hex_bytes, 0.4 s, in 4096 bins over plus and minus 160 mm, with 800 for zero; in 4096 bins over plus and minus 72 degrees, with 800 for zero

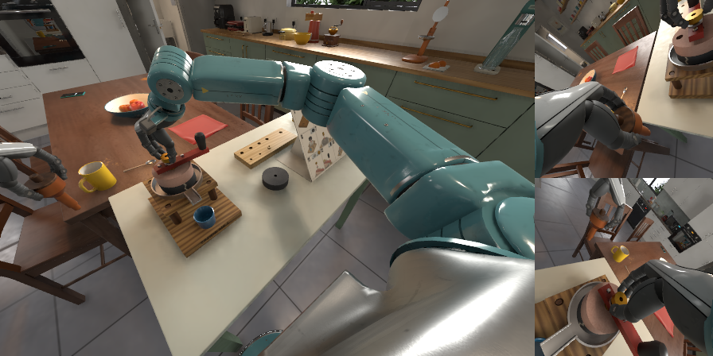R -264 290 365, 0 100 1, -92 -1 39, 25, tips 17 26 124, 21 67 125, 4 67 125. L -502 301 277, 0 100 0, 2 0 -100, 46, tips 15 -14 124, 21 -74 125, 5 -75 124. Base. Camera 494, 0 71 70, 100 0 0

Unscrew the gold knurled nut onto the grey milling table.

7F18148068137FFD40B097FD7DB806801813803800818801800800800800800800ADB800800800800800800800800800800800800
